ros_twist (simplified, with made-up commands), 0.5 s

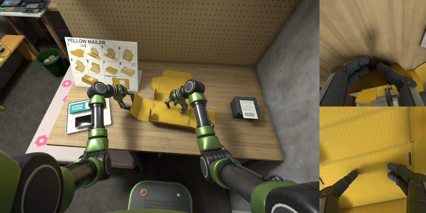R 578 -53 19, 0 0 -100, -25 -97 0, 65, tips 0 -42 146, 12 40 146, -12 40 146. L 575 209 36, -4 -43 -90, 90 -41 15, 17, tips 0 18 145, 12 -16 147, -12 -16 146. Base. Camera 95 8 829, 52 4 -85, 7 -100 0

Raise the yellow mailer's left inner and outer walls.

right_twist: {linear: {x: 0.000, y: -0.001, z: 0.000}, angular: {x: 0.00, y: 0.00, z: 0.00}}
right_gripper: {position: 0.071}
right_thumb: {thumb_x: 0.000, thumb_y: 0.000, thumb_z: 0.000}
right_index: {index_x: 0.000, index_y: 0.000, index_z: 0.000}
right_middle: {middle_x: 0.000, middle_y: 0.002, middle_z: 0.000}
left_twist: {linear: {x: -0.006, y: -0.059, z: 0.030}, angular: {x: 0.10, y: -0.01, z: 0.00}}
left_gripper: {position: 0.018}
left_thumb: {thumb_x: 0.000, thumb_y: 0.001, thumb_z: 0.002}
left_index: {index_x: 0.000, index_y: 0.000, index_z: 0.000}
left_middle: {middle_x: 0.000, middle_y: 0.000, middle_z: 0.000}
cmd_vel: {linear: {x: 0.000, y: 0.000}, angular: {z: 0.000}}
